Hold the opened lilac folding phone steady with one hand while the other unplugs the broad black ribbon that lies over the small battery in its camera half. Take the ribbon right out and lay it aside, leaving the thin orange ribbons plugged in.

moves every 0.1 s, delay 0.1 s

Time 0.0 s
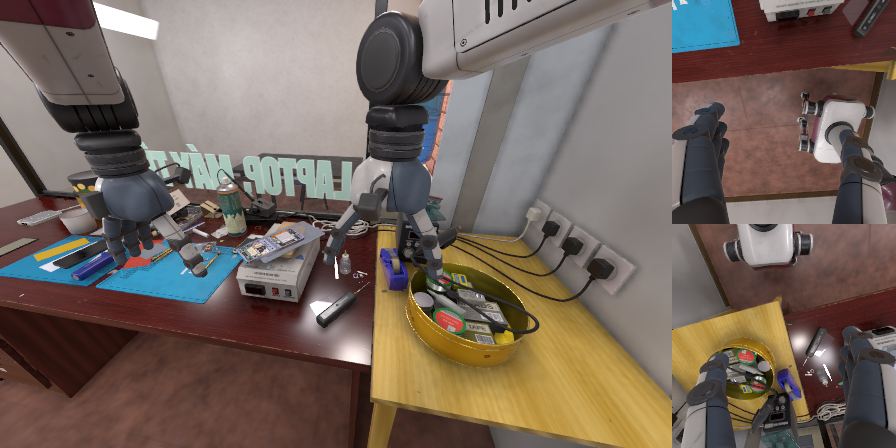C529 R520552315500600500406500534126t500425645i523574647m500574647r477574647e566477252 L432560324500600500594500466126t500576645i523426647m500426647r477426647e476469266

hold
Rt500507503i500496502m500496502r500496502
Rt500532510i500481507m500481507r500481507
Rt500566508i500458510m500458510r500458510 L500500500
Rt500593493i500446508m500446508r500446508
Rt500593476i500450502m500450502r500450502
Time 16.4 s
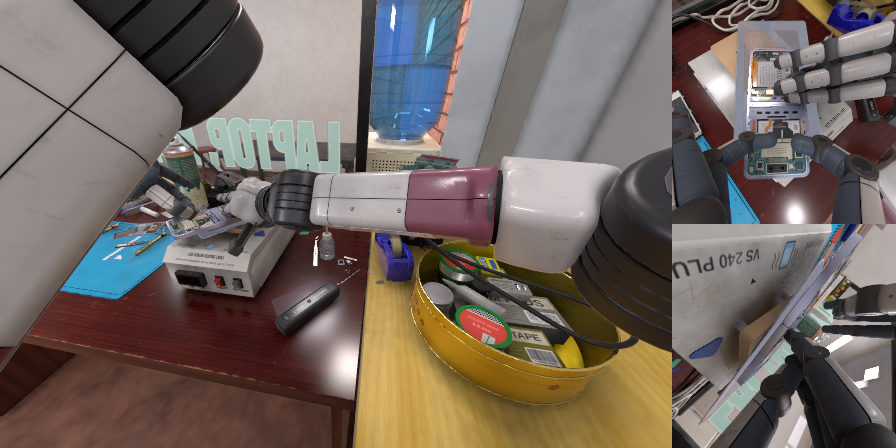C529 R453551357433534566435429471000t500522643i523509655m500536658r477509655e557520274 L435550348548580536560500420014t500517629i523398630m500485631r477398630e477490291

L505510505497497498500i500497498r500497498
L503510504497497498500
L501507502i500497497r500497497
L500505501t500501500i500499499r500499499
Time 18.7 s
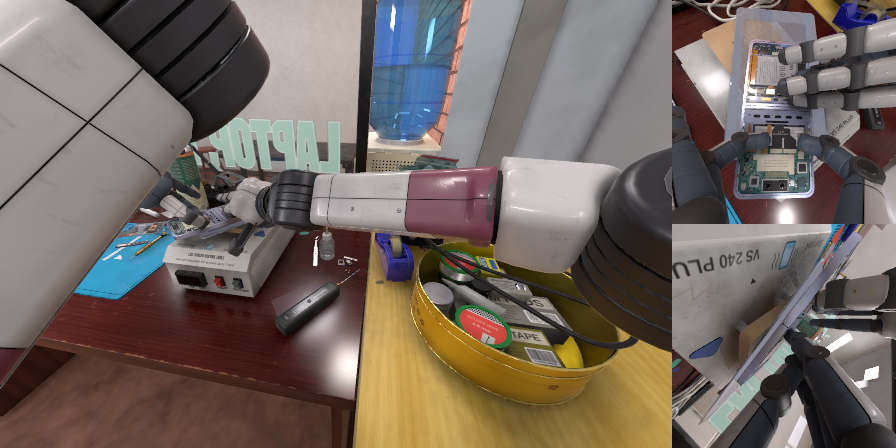C529 R453552357433534566436429471000t500522643i523509655m500536658r477509655e557520274 L437556350549580535563495423027t500523629i523397629m500479630r477397629e477492293

hold
L500504500m500499502
hold
Lm500499503
hold
Lm500498503
hold
Lm500498503
L501505500500500500500
Ri500466485 L501505500500500501500
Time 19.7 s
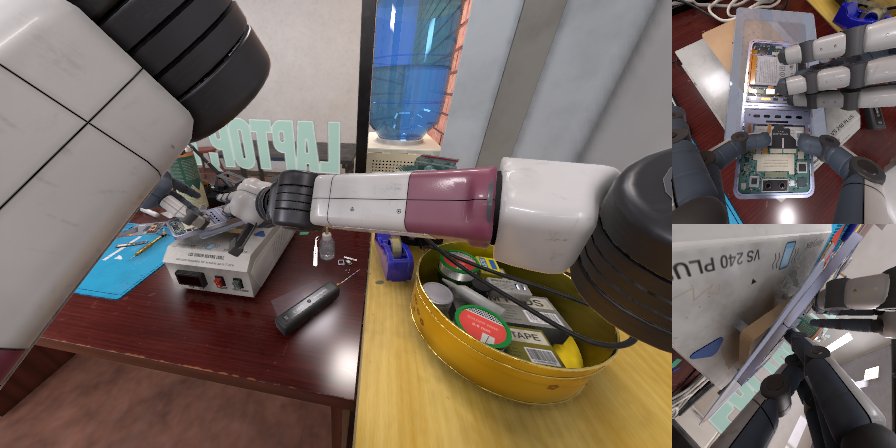C529 R453552357433534566436429471000t500522643i523509655m500536658r477509655e557520274 L437556350549580536563496423027t500523629i523397629m500479630r477397629e477492293

Lm500498503
Lt500495500m500504502
Lt500498499i500501501m500503499r500501501
Lt500496498i500505504m500506498r500505504
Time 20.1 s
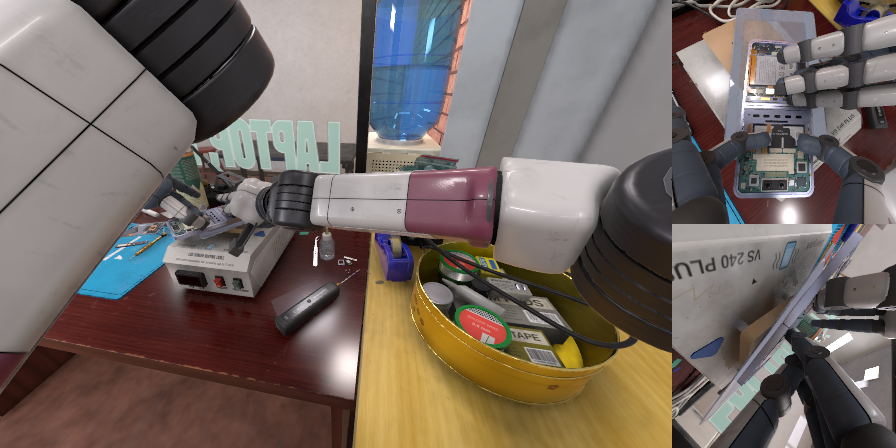C529 R453552357433534566435429471000t500522643i523510655m500536658r477509655e557520274 L437556350548580536563498423025t500522629i523397629m500479631r477397629e478492293

L501506500t500496498i500506505m500509497r500506505
Li500506505r500506505
Li500506505r500506505
Lt500496498i500506505m500507498r500506505
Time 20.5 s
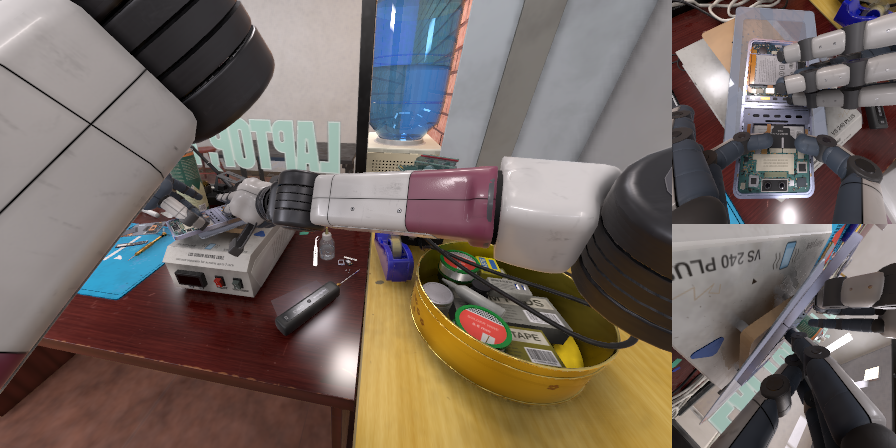C529 R453552357433534566435429471000t500522643i523509655m500536658r477509655e557520274 L437556350548580536563497423022t500520628i523403634m500481629r477403634e478492293

Li500507505r500507505
Li500507504r500507504
Li500506504m500508498r500506504
Li500506504r500506504
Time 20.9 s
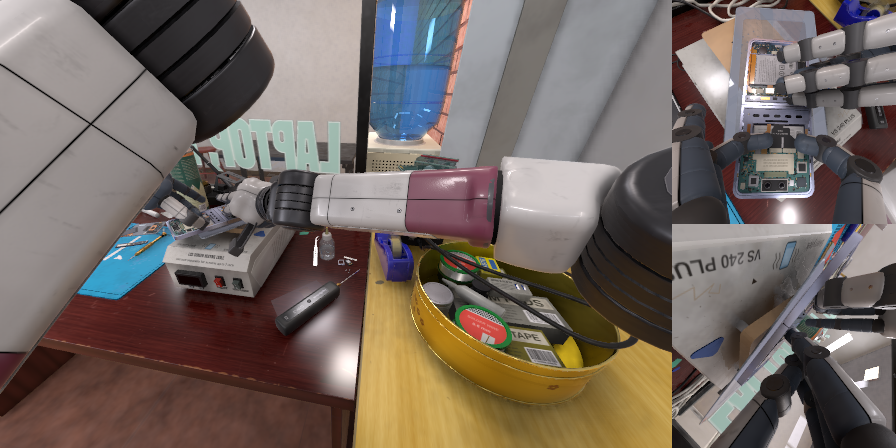C529 R453552357433534566435429471000t500522643i523509655m500536658r477509655e557520274 L437556350548580536563497423021t500520628i523411640m500481629r477411640e478492293

Ri500465484 Li500507504r500507504
Lt500493497i500503501m500513495r500503501
L501506501t500490496m500516493
Lt500490495i500502500r500502500
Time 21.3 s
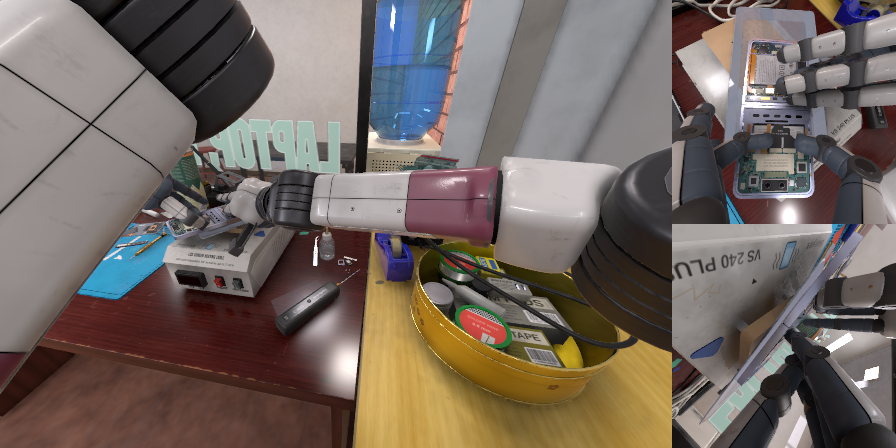C529 R453552357433534566435429471000t500522643i523509655m500536658r477509655e557520274 L437556350548580536563497423021t500520628i523417643m500481629r477417643e478492293

Li500504502r500504502
L499503502500499500500t500490496i500505503m500509497r500505503
L497501502t500491498i500504502m500503501
Lt500500502i500483490m500489508r500484490
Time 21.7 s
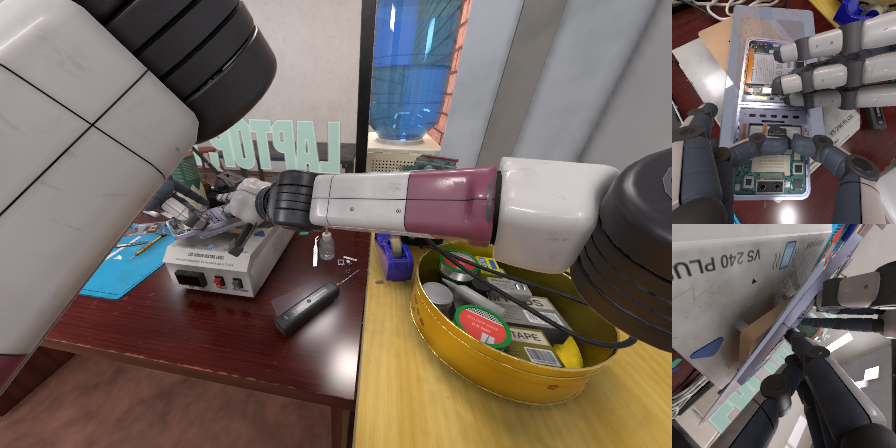C529 R453552357433534566435429471000t500522643i523509655m500536658r477509655e557520274 L437556349548580536564497423001t500516627i523420644m500497623r477417643e478493293

Lt500500502i500482489r500481487
Li500483489r500480485
L500502501i500491493r500489491
L501502501i500492494r500496496
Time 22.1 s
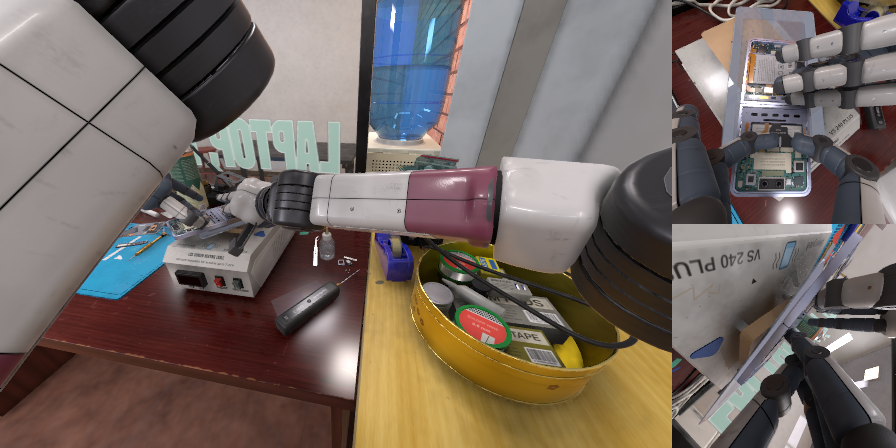C529 R453552357433534566435429471000t500522643i523509655m500536658r477509655e557520274 L437556349548580536564497423013t500517629i523404634m500487630r477399631e478492292

hold
Lm500499501
hold
L500502502t500507501m500492501
L500501502t500509501m500489501
L500500502500501500500t500510501i500498498m500489501
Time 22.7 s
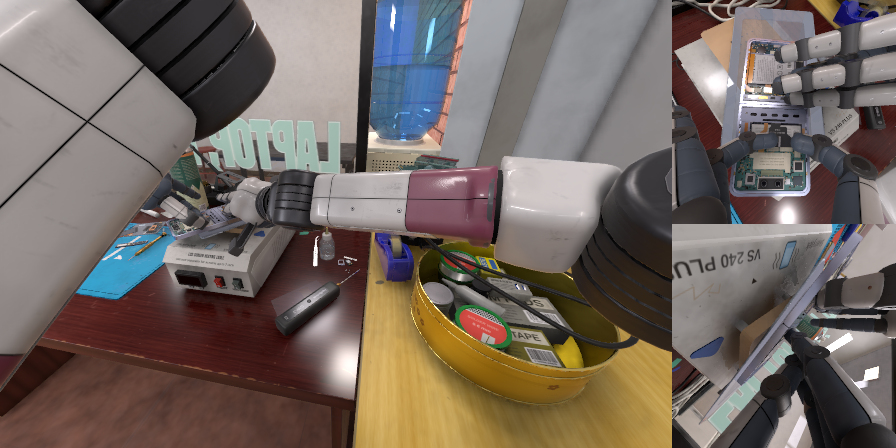C529 R453552357433534566435429471000t500522643i523509655m500536658r477509655e557520274 L437555349548580536564497423014t500517630i523399630m500485630r477397629e478492292

L500499503501503501500t500507499m500491500
L500500504502503501500t500502499m500497500
L500501504502502501500t500499499m500502500
Lm500504500
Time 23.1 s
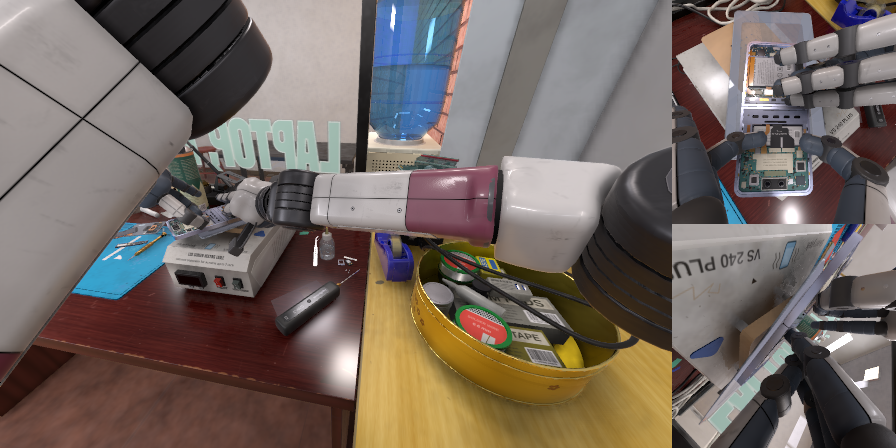C529 R453551357433534566435429471000t500522643i523509655m500536658r477509655e557520274 L437555349548580536562499421034t500525629i523399631m500474631r477397629e478492292

Lt500498500
L500501501
hold
hold
hold
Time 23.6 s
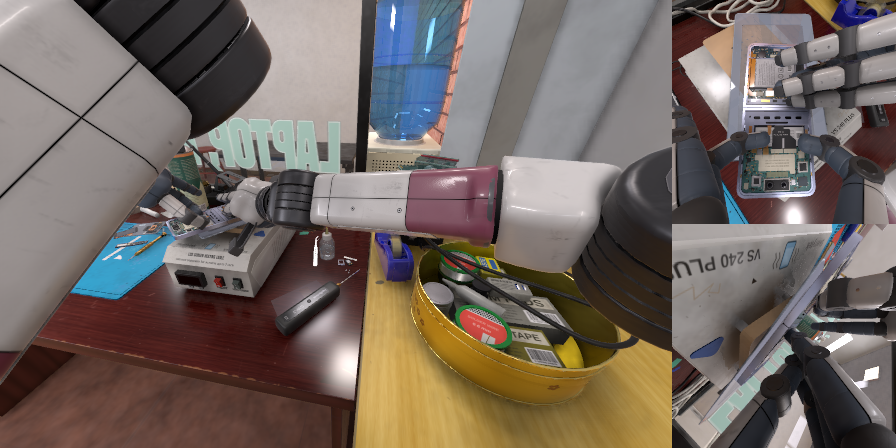C529 R453552357433534566435429471000t500522643i523509655m500536658r477509655e557520274 L437555350548580537561500421028t500523629i523399631m500478631r477397629e477492292

L501503501
L501505501499501500500
Ri500464484 L501506501
L500506501
L500506501500500500500
